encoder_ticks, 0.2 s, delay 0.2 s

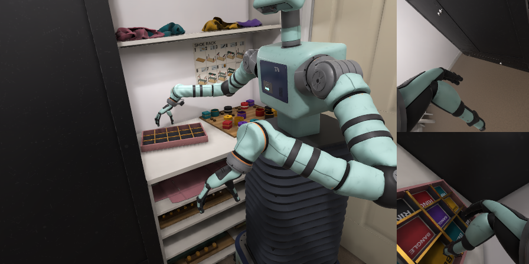R joints 8 55 9 81 83 -66 3, 473 -536 91, 5 5 -100, 100 4 5, 70, tips 13 -2 105, 17 80 106, 3 81 106. L joints 10 55 -7 130 68 -98 69, 417 309 163, 0 0 -100, -100 0 0, 81, tips 13 10 103, 18 -89 104, 3 -90 105. Torso joints 269. Base. Camera 554 799 590, -18 -90 -40, -97 24 -9
2144,2674,2150,2970,2996,1299,2085,70,13,-2,105,17,80,106,3,81,106,2163,2679,1972,3529,2818,934,2829,81,13,10,103,18,-89,104,3,-90,105,269,0,0,2048

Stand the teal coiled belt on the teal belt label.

1903,2681,2267,3156,3103,1294,1997,70,13,-2,105,18,79,105,3,81,106,2164,2678,1971,3528,2817,934,2828,81,13,10,103,18,-89,104,3,-90,105,269,0,0,2048
